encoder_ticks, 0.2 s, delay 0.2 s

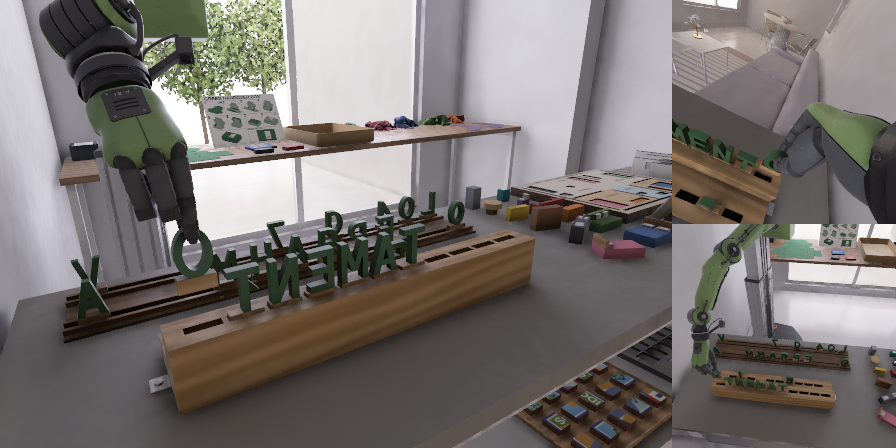R joints -60 71 29 23 146, 35 -836 191, 17 2 -99, 15 -99 1, 2, tips 15 34 124, 16 58 125, 6 44 72, -10 40 64. Torso joints 838. Base. Camera 49 -1249 321, 30 90 -32, 94 -33 -3
1367,2856,2378,2313,3709,2,15,34,124,16,58,125,6,44,72,-10,40,64,838,0,0,2048

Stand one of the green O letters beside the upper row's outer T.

1366,2858,2376,2315,3710,0,15,36,124,16,56,125,6,44,72,-10,40,64,796,0,0,2048
